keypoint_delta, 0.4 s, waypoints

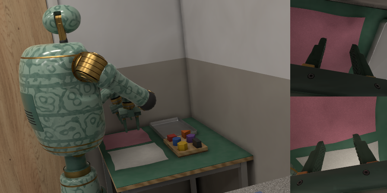R -142 576 1799, 0 100 0, 98 0 22, 53. L -183 571 1967, 26 96 10, 95 -28 16, 46. Base. Camera 656, -3 22 97, 99 12 0

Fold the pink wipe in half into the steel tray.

R500500500 L509505505478512491476498484
